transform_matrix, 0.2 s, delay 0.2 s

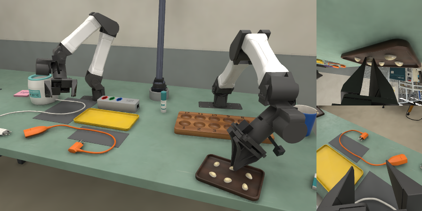R 300 -346 120, 74 39 -54, 54 -83 14, 75. L 529 297 21, 17 -66 -73, 96 27 -2, 14. Camera 1087 152 457, -90 -13 -42, -14 99 -1
right matrix: 0.394 0.540 0.744 0.300 0.399 -0.829 0.391 -0.346 0.828 0.143 -0.542 0.120; gripper: 0.075
left matrix: -0.208 0.963 0.172 0.529 0.701 0.270 -0.660 0.297 -0.682 -0.017 -0.731 0.021; gripper: 0.014

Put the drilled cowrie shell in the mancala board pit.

left matrix: -0.202 0.964 0.170 0.492 0.708 0.264 -0.655 0.279 -0.677 -0.012 -0.736 0.062; gripper: 0.013
